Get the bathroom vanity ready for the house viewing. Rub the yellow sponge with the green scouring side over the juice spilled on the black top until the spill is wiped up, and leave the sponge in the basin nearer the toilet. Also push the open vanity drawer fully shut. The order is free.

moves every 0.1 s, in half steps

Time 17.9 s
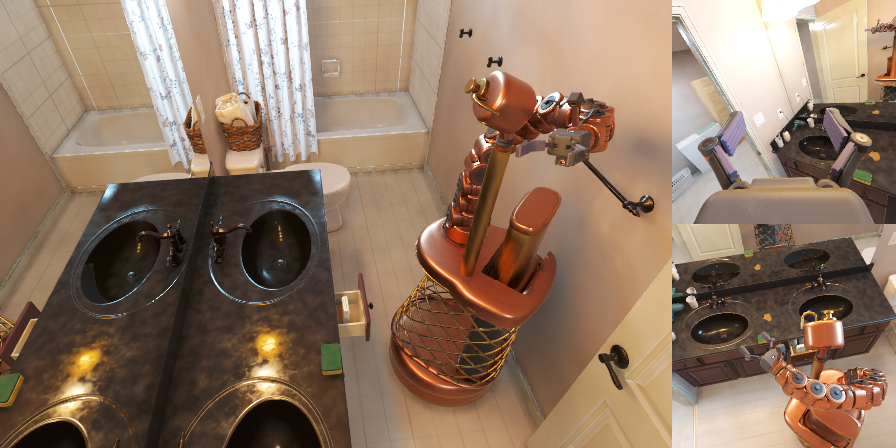C542 R604614429423487438437530572096e659643523

R508384579471484483500
R490394588469484478500
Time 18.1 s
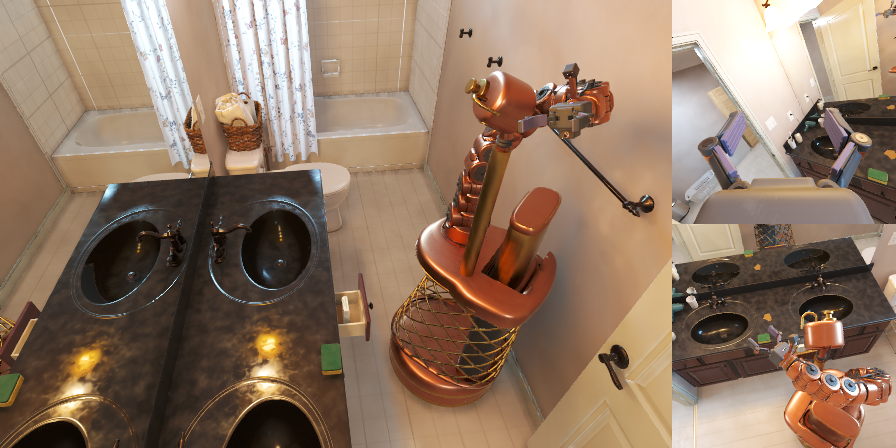C542 R604602438425487435436542565096e657639530

R475400593468484471500
R455416594466484463500
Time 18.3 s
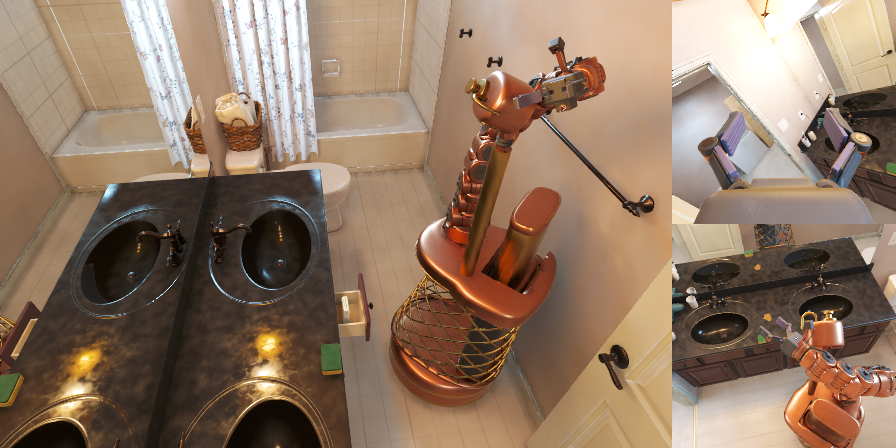C542 R602594446427487433438552558096e652634539

R436434592464482455500e442468573
R424454585464482451500e436474570
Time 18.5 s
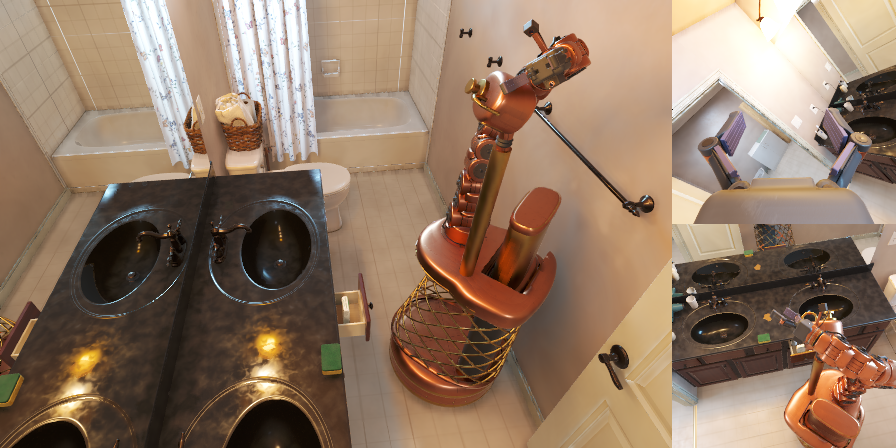C542 R594586458431491429446573543096e645631546

R418474574467484447500e428480562
R416492560469484446500e423486556
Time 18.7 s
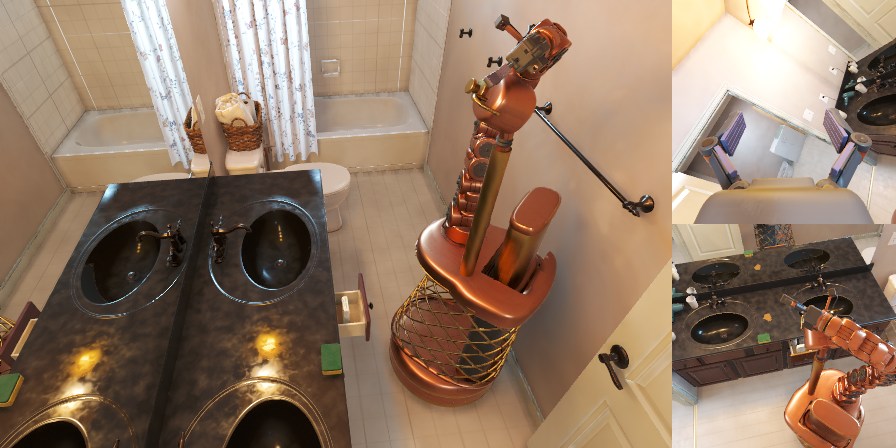C542 R585584465434496425460586531096e637628553

R417502552469484446500e423492552
R416510546468486444500e425498546
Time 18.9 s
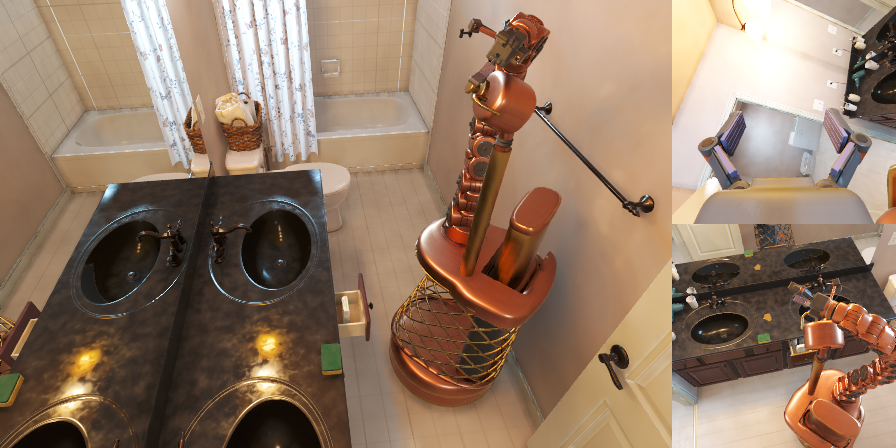C542 R578584469437499422472594521096e629627559

R414516538468488444500e426504539
R415522531468490444500e427508534
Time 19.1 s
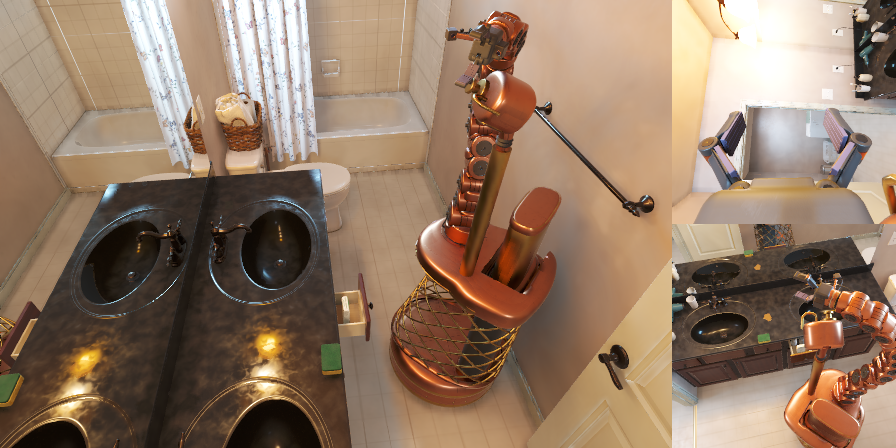C542 R569586473442502419491599509096e621627563

R415526531468492444500
R414530529468494444500
